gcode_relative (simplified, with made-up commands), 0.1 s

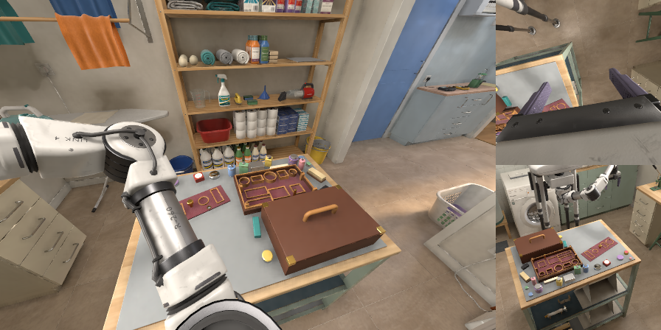R 363 397 307, 0 0 -100, 0 100 0, 110. Base. Camera 253 -22 573, 76 -20 -62, -26 -97 0

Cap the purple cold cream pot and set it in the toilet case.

G91 G1 X18.9 Y-8.1 Z2.3 A0.0 B-0.1 C-0.4 S110.0
